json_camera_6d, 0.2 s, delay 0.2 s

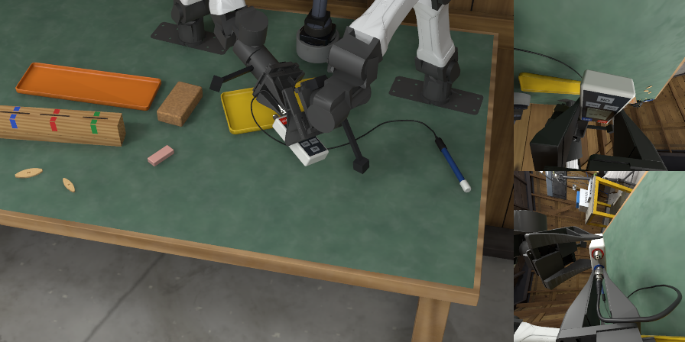R 54 -119 1665, 58 72 -37, -41 66 63, 14. L 84 -64 1629, -57 20 80, -75 28 -60, 55. Camera 1250, -4 -69 -72
{"right": {"position": [0.054, -0.119, 1.665], "rotation": [-0.703, 0.211, -0.679, -0.413, 0.656, 0.631], "gripper": 0.014}, "left": {"position": [0.084, -0.064, 1.629], "rotation": [0.348, 0.937, 0.011, -0.746, 0.284, -0.603], "gripper": 0.055}}

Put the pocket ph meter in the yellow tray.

{"right": {"position": [0.053, -0.117, 1.664], "rotation": [-0.787, 0.373, -0.492, -0.210, 0.587, 0.782], "gripper": 0.004}, "left": {"position": [0.083, -0.062, 1.628], "rotation": [0.346, 0.938, 0.003, -0.745, 0.277, -0.607], "gripper": 0.044}}
